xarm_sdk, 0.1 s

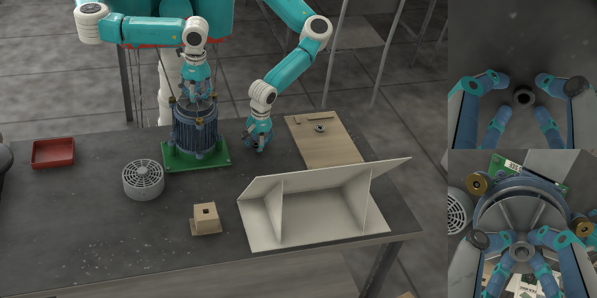R 461 18 245, 1 -1 -100, 37 93 0, 20, tips 0 -17 123, 16 0 122, 0 16 122, -17 0 123. L 453 230 13, 0 -1 -100, 2 -100 1, 40, tips 0 28 124, 28 0 124, 0 -26 124, -28 0 124. Base. Camera 1606 -150 1118, -71 16 -69, 19 98 4
right.set_servo_cartesian([460.7, 18.2, 245.0, -179.8, 0.4, 158.5])
right.set_gripper_position(133)
right.move_thumb(0.0, -16.6, 122.8)
right.move_index(16.3, 0.0, 122.4)
right.move_middle(0.0, 16.5, 122.4)
right.move_ring(-16.9, 0.0, 123.0)
left.set_servo_cartesian([452.8, 229.7, 13.1, 179.6, -0.1, 0.9])
left.set_gripper_position(272)
left.move_thumb(0.0, 27.6, 124.4)
left.move_index(27.6, 0.0, 123.9)
left.move_middle(0.0, -26.2, 123.6)
left.move_ring(-27.6, 0.0, 123.8)
base.move(0.0, 0.0, 0.0)

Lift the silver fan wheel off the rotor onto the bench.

right.set_servo_cartesian([461.4, 18.2, 244.5, -179.8, 0.3, 158.5])
right.set_gripper_position(33)
right.move_thumb(0.0, -0.8, 114.9)
right.move_index(-4.7, 0.0, 110.5)
right.move_middle(-1.0, -5.5, 110.4)
right.move_ring(6.1, 0.0, 110.1)
left.set_servo_cartesian([452.1, 230.3, 10.3, 179.7, 0.0, 0.9])
left.set_gripper_position(267)
left.move_thumb(0.0, 25.8, 123.6)
left.move_index(26.7, 0.0, 123.9)
left.move_middle(0.0, -26.8, 123.7)
left.move_ring(-27.6, 0.0, 124.7)
